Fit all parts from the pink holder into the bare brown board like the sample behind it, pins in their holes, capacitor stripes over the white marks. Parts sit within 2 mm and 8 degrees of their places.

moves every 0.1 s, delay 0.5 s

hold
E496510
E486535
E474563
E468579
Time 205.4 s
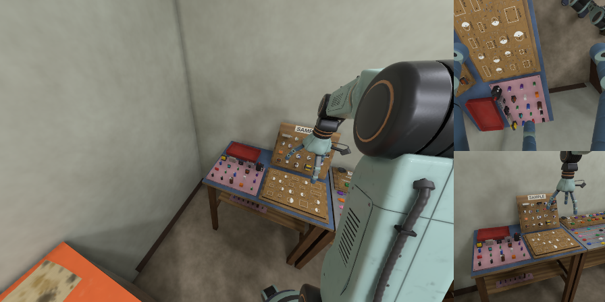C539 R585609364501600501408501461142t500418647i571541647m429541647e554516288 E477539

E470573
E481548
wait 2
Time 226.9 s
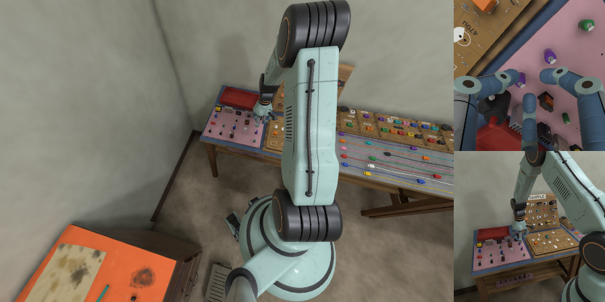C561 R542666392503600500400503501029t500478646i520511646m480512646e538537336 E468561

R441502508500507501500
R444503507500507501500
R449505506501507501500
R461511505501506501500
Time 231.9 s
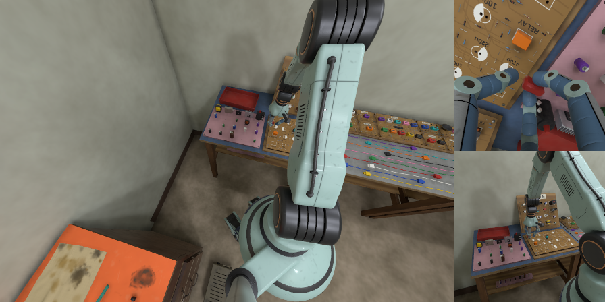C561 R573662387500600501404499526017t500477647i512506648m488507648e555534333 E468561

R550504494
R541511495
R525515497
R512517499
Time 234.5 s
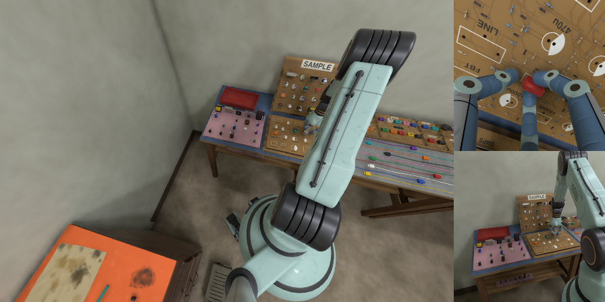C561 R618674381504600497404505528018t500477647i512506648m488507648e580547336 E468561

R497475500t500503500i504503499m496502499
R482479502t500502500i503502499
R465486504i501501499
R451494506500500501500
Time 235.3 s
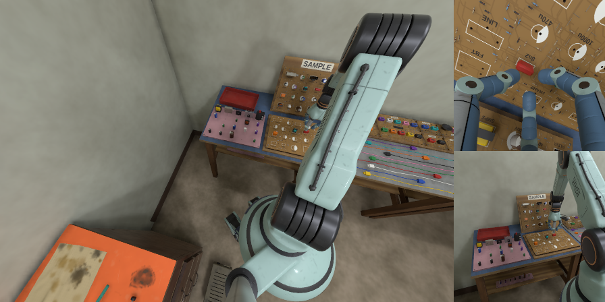C561 R610662382504600498404505528026t500479647i518510647m482510647e573538332 E468561

R438502507
R439502507500499501500
R438503507
R438503507
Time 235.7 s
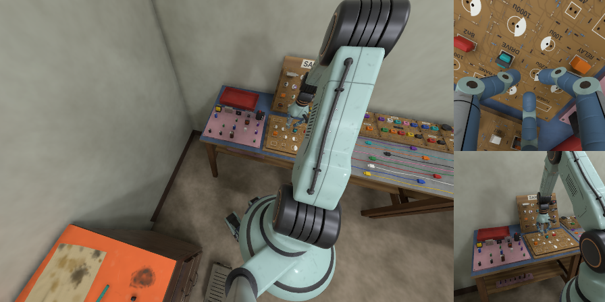C561 R584662386504600498404504528026t500479647i518510647m482510647e559535333 E468561

R439502507501500502500
R439502507
R438502508
R438502508
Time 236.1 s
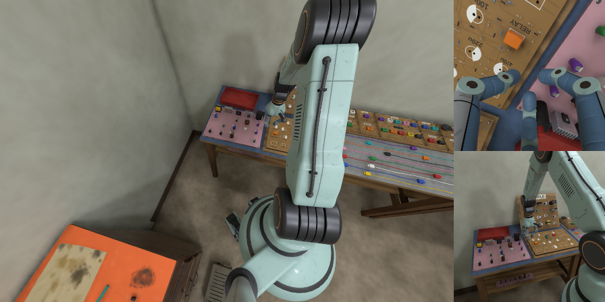C561 R556663389503600499404503527025t500479647i518510647m482510647e545534334 E468561

R439503507
R442505506501500502500
R448509506
R462517505
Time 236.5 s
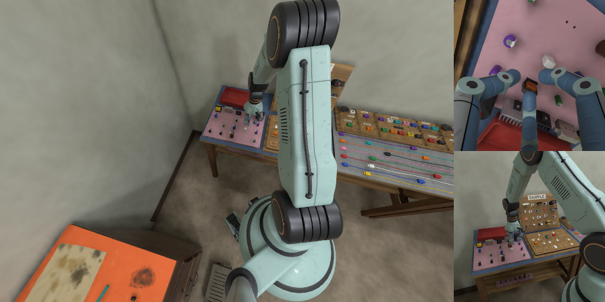C561 R529664392502600500404502527025t500479647i518510647m482510647e532537335 E468561

R478523503
R491521501
R498516500
R500511500
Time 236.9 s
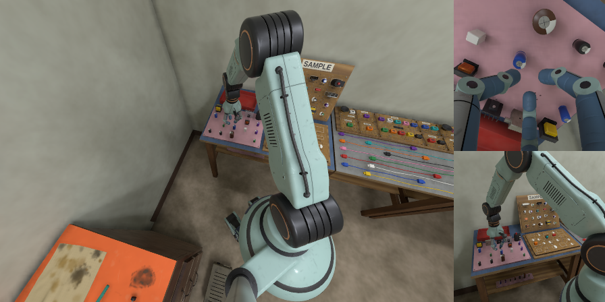C561 R503666395501600500404501527025t500479647i518510647m482510647e520543336 E468561

R500507500
hold
hold
hold
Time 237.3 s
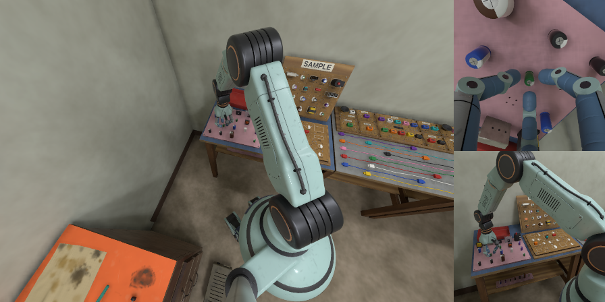C561 R497675396500600500404500527025t500479647i518510647m482510647e516550339 E468561

R501501500t500506500i496498500m504497500
hold
R500501500500499500500t500506500i496498500m505497500
R500500500501499500500t500505500i496497500m505497500
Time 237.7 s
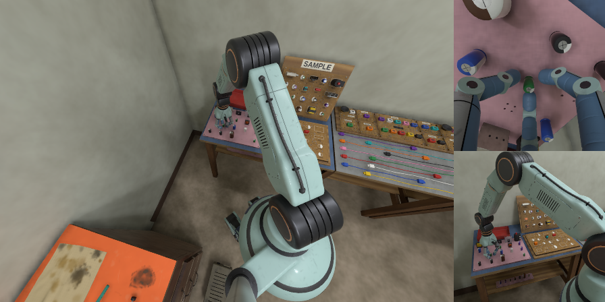C561 R497677396500600500404500527025t500479647i518510647m482510647e516551340 E468561

Ri496497500
R500500500t500502499i499499499m501499499
Rt500505497i495497497m506497497
Rt500508496i491495495m510495494
Rt500509496i489494495m511494494
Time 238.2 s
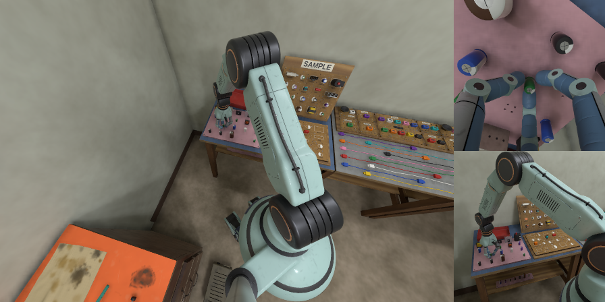C561 R497677396500600501404500526013t500486647i514508647m487507647e516551340 E468561

R500499500t500509496i488494494m511493494
R500495500
R501489500500502500500
R504480499500509500500t500508496i489494494m511494494
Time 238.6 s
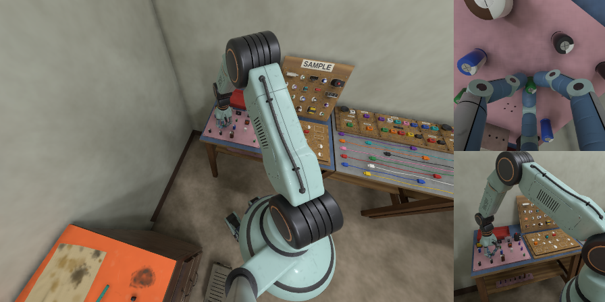C561 R497677396500600501404500526009t500489646i512507646m490506646e516551340 E468561

R510474498500518500500i490494494
R523475495500528500500t500507496m510495494
R536482491499537500500i491494495
R543490489499541500500m510495495
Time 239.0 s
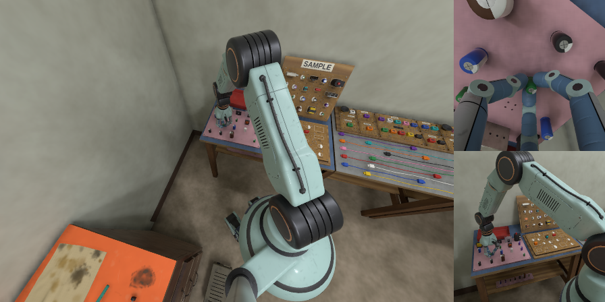C561 R498675396500600501404500528008t500490646i512507646m490506646e516549339 E468561

R545496489500541500500t500508496i489494494m510495494
R545499490500540500500m511494494
R546499490500540500500
R546500489499541500500
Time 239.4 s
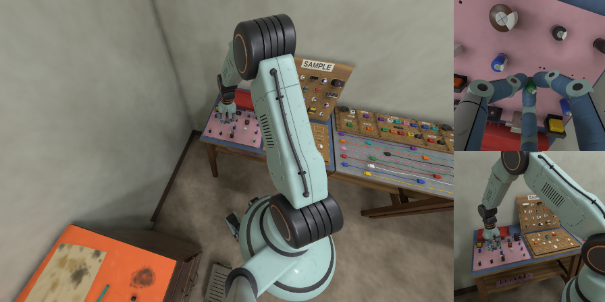C561 R507665394500600501423499564008t500489646i512507646m490506646e522540335 E468561

R546500489499541500500
R545500489500540499500
R545499489500540499500
R546499489500541500500
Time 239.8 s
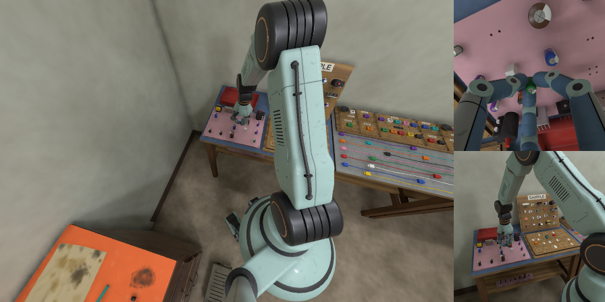C561 R527664389500600501475499597008t500489646i512506646m490506646e532534333 E468561

R547499489500541500500
R546499489499541499500
R544500489499540499500
R542501490500540500500
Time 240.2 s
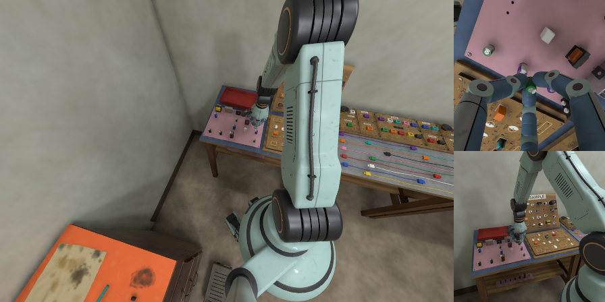C561 R548663384500600501536499593008t500489646i512506646m490506646e542532331 E468561

R540502491500541500500
R533505492500541499500
R525508494500539499500
R516511496500532500500
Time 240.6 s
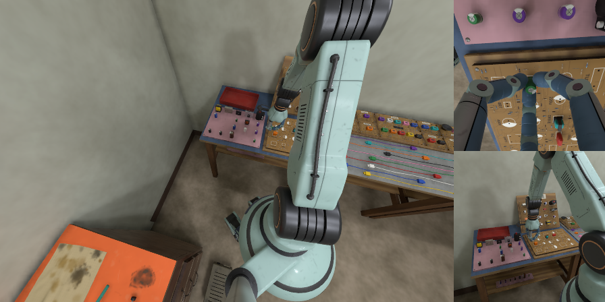C561 R568663379500600501584500554008t500489646i512506646m490506646e552530330 E468561

R509512498500523500500
R504509500500512499500
R501506500
hold
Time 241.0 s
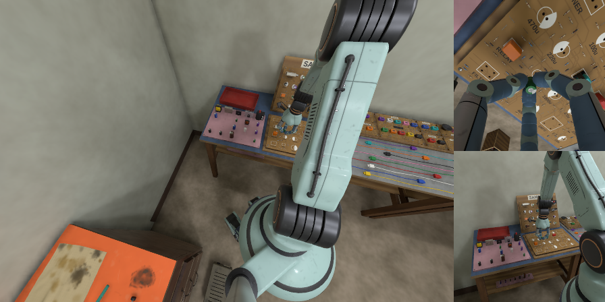C561 R583665375500600501600500495008t500489646i512506646m490506646e560532330 E468561

hold
hold
R498504500501499499500
R497509499501498498500
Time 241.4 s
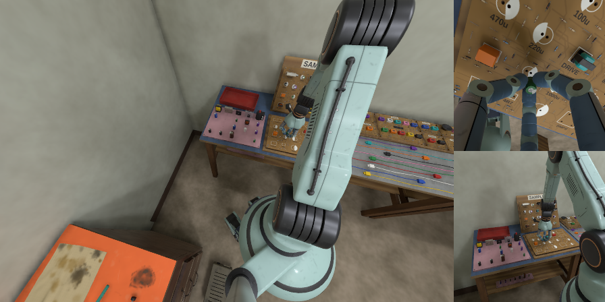C561 R586669375500600501596500473008t500489646i512506646m490506646e562534332 E468561

R498509499
R500507500
R500507500
R500506500
R500504500
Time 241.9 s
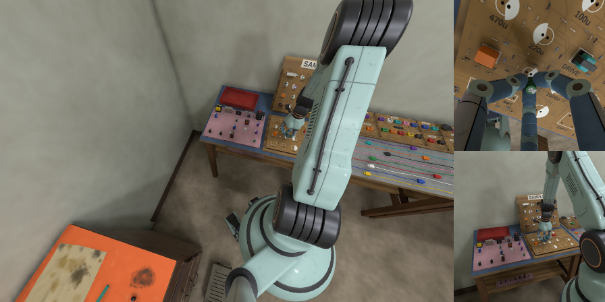C561 R585671375502600502596499474008t500489646i512506646m490506646e562535333 E468561

hold
Ri488493493
hold
Rt500506497i491495495m509496495
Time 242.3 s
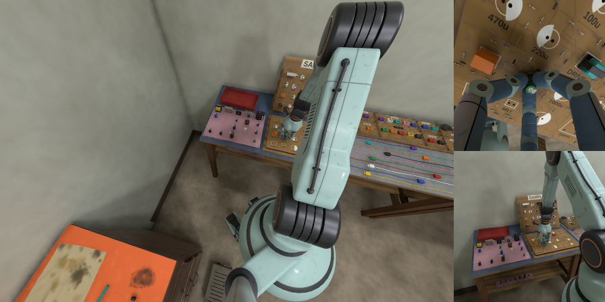C561 R585674374502600502597498475008t500489646i512506646m490506646e562537335 E468561

R500501500t500502499i497498498m503499498
R500500500t500499500i501501500m499501500
Rt500497500i503501500m497501500
R500498500t500495500i504502500m496502500
R500493500t500492500i505503500m494503500
R498487499i503502500
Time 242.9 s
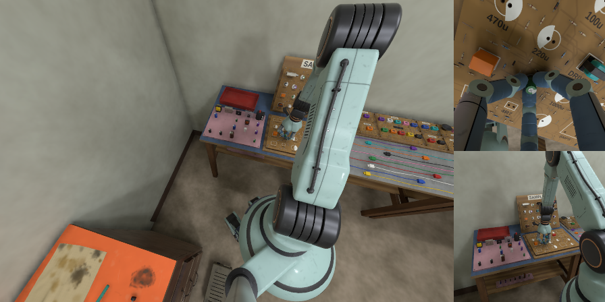C561 R585674375502600502597498475008t500489646i512507646m490506646e562537335 E468561

R486483498t500496501
R472483496m499501501
R458487494
R448491492500501501500
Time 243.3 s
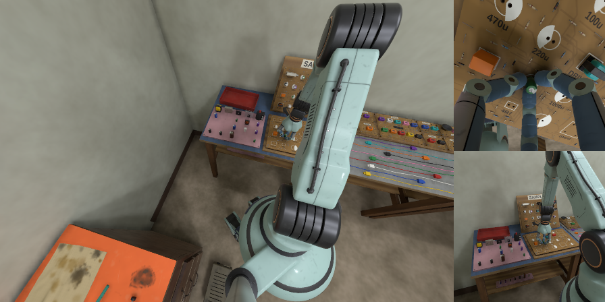C561 R585674374502600502597498475015t500485646i515508646m487508646e562536334 E468561

R445494492
R446496492
R451502493499500501500
R456509494499501502500
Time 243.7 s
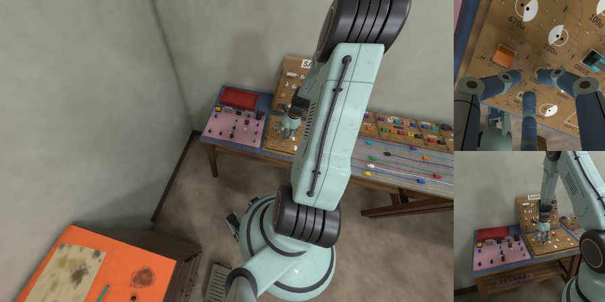C561 R576667373502600502597498474024t500480647i518510646m483510646e554530330 E468561

R471518496
R485522498
R495520499
R499516500
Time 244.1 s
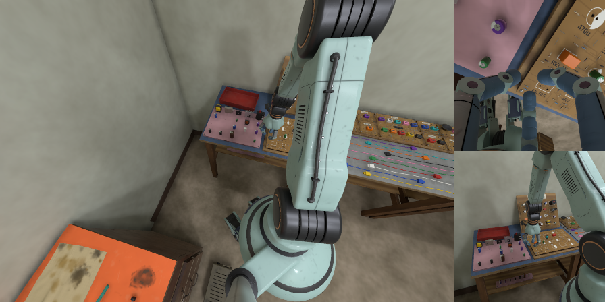C561 R553665370502600502596499474024t500480647i518510646m483510647e542527327 E468561

R500511500
R500507500
R500503500
R500501500
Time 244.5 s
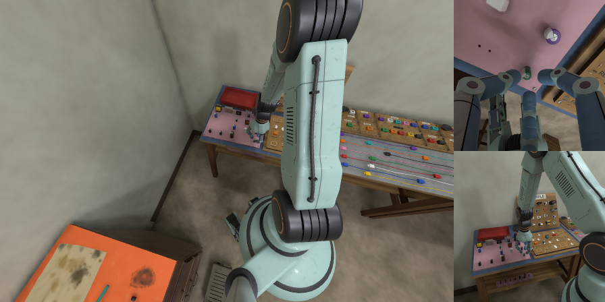C561 R541673368501600501596500473024t500480647i518510646m483510647e538532331 E468561

hold
hold
R501501501t500506500i497498501m505497500
hold
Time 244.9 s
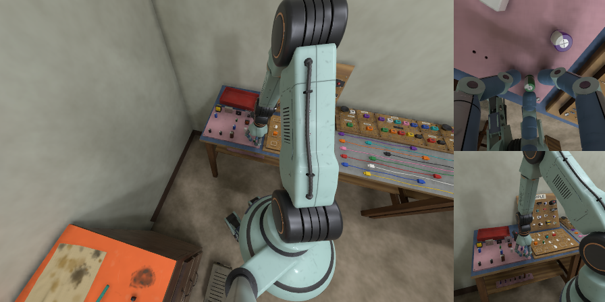C561 R541677368500600501596500473024t500480647i518510646m483510647e537535334 E468561

Rt500506500i496498500m505497500
R500500500499500500500t500504500i495497500m504498500
Rt500501499i498499499m501499499
Rt500505498i494497497m506497497
Rt500507496i492496495m509495495
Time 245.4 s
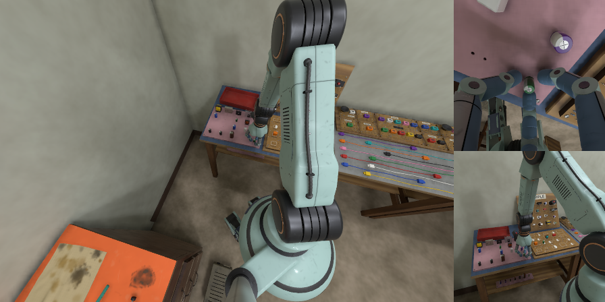C561 R541677369500600501596500473017t500484647i516509647m486508647e538535334 E468561

Rt500506498i494497497m507496497
Rt500506497i493496497m508495496
R500499500m507495496
R500494500
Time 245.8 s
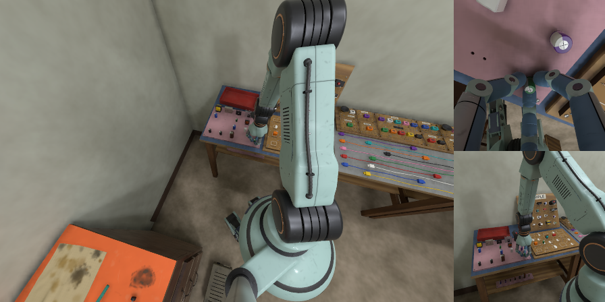C561 R541677369500600500596500473010t500487646i512507646m489507646e538535334 E468561

R502488500i493496496
R512479497
R524473493
R541479489
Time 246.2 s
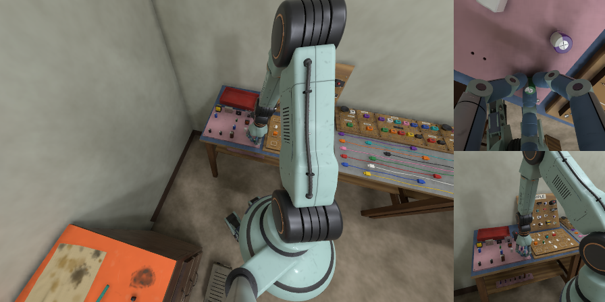C561 R541677369500600500596500473008t500488646i511506646m490506646e538535334 E468561

R555490486m508495495
R560496485t500507497i492495496m509494495
R561499485t500508496i491494495m510494494
R561500484t500509496m511494494
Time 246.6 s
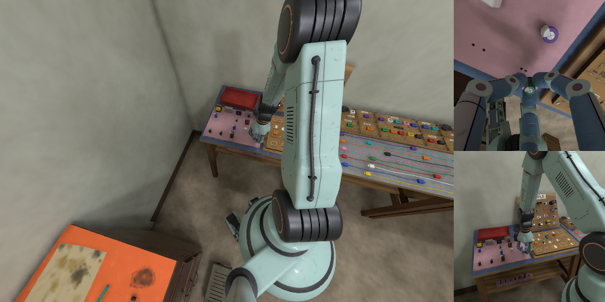C561 R547669367500600501596500473008t500488646i511506646m490506646e541528328 E468561

R562500484
R562500484i490494494
R561500485
R561500485
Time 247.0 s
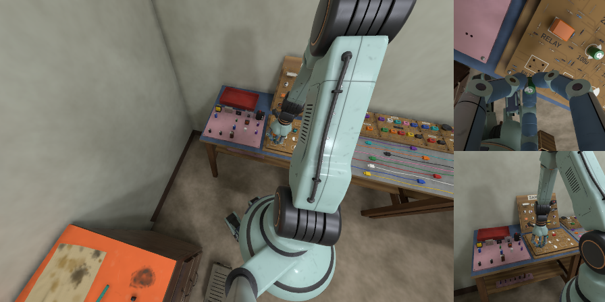C561 R572666361500600501596500473008t500488646i511506646m490506646e555526325 E468561

R560500485
R554501486
R545503488
R532507492
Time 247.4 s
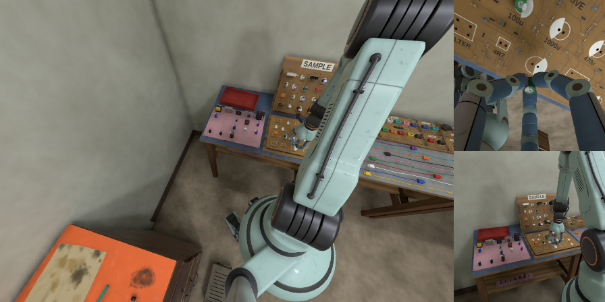C561 R599665353500600500596500473008t500489646i511506645m490506646e570527322 E468561

R520510496t500505497i494496496m506495496
R510508498
R503505499i494496497
R499503500i494497497
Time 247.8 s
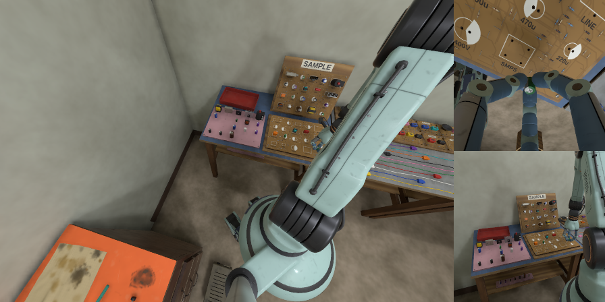C561 R623666347500600500596500473008t500489646i511506645m490506646e584531319 E468561

hold
hold
R500500500
R500501500
